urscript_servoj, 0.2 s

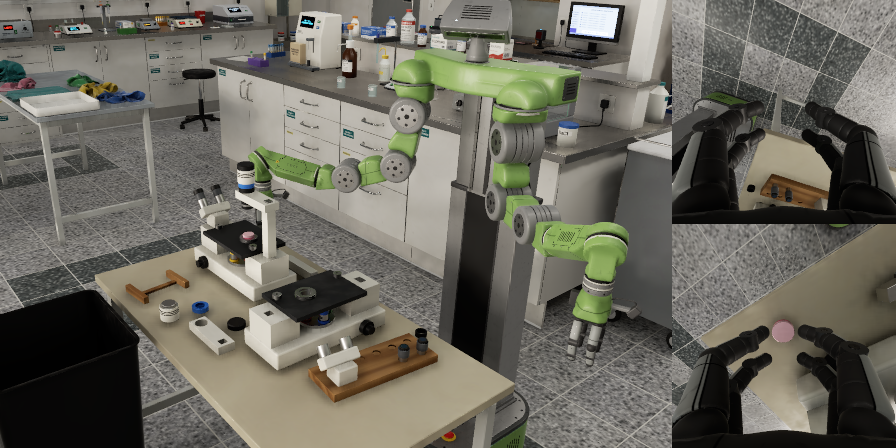R joints 55 10 49 42 136 126 19, 365 -602 64, -1 1 -100, 47 88 1, 31, tips 18 -24 147, 18 23 146, -18 23 146, -18 -23 146. L joints 61 0 80 32 121 147 -100, 312 603 186, 0 0 -100, 94 33 0, 45, tips 19 31 146, 18 -30 147, -18 -31 146, -18 30 147. Torso joints 654. Base. Camera 1471 1190 976, -57 -72 -39, -79 62 2
servoj([0.9599, 0.1670, 0.8551, 0.7296, 2.3665, 2.2021, 0.3263]) # right
rq_move(192) # right
set_thumb([0.018, -0.024, 0.147]) # right
set_index([0.018, 0.023, 0.146]) # right
set_middle([-0.018, 0.023, 0.146]) # right
set_ring([-0.018, -0.023, 0.146]) # right
servoj([1.0587, -0.0026, 1.3913, 0.5666, 2.1175, 2.5595, -1.7459]) # left
rq_move(164) # left
set_thumb([0.019, 0.031, 0.146]) # left
set_index([0.018, -0.030, 0.147]) # left
set_middle([-0.018, -0.031, 0.146]) # left
set_ring([-0.018, 0.030, 0.147]) # left
set_torso([0.654])
set_base([0.000, 0.000, 0.0000])

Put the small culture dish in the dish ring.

servoj([0.9614, 0.1647, 0.8407, 0.7431, 2.3819, 2.1752, 0.3449]) # right
set_index([0.018, 0.024, 0.146]) # right
set_middle([-0.018, 0.024, 0.146]) # right
servoj([1.0588, -0.0036, 1.3915, 0.5678, 2.1176, 2.5587, -1.7455]) # left
set_index([0.018, -0.031, 0.147]) # left
set_base([0.000, 0.000, 0.0003])
